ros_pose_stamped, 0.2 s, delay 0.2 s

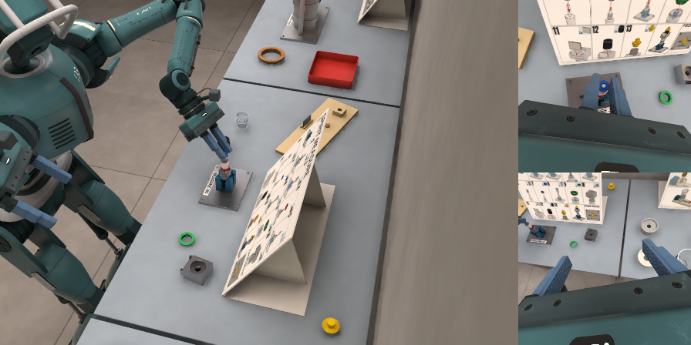R 285 -323 343, 72 17 -67, 29 -95 8, 110. L 471 96 136, 66 -24 -71, -34 -94 0, 16. Base. Camera 818 -903 1092, -18 69 -70, 97 25 1
right_pose: {position: {x: 0.2855, y: -0.3226, z: 0.3427}, orientation: {x: -0.901, y: -0.151, z: -0.406, w: 0.024}}
right_gripper: {position: 0.1100}
left_pose: {position: {x: 0.4708, y: 0.0963, z: 0.1357}, orientation: {x: 0.911, y: -0.161, z: 0.375, w: 0.067}}
left_gripper: {position: 0.0160}
base: {forward: 0.0000, left: 0.0000, turn_left: 0.000}

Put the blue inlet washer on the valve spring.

left_pose: {position: {x: 0.4703, y: 0.0965, z: 0.1328}, orientation: {x: 0.911, y: -0.161, z: 0.375, w: 0.066}}
left_gripper: {position: 0.0145}
base: {forward: 0.0000, left: 0.0001, turn_left: 0.000}
